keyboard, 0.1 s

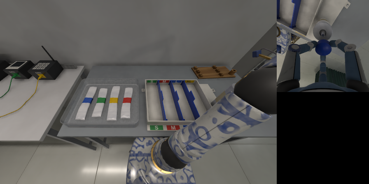R 537 316 287, 0 100 0, 100 0 0, 37, tips 0 -26 146, 24 14 146, -22 14 145. Base. Head 0 52. Camera 569, 0 78 62, 100 0 0

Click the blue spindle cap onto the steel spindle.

> a3 w5 x15
